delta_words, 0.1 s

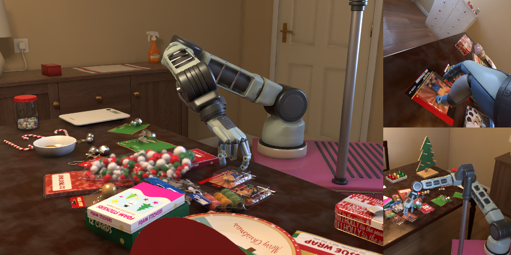R 101 347 967, 0 100 0, 74 0 -67, 41, tips 12 12 104, 20 65 105, 5 67 105, -8 34 55, -18 33 50. Camera 387, 0 26 97, 100 -1 0

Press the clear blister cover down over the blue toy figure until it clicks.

R down 1 close 3t500502500i500500500m500499500r500500500l500500499
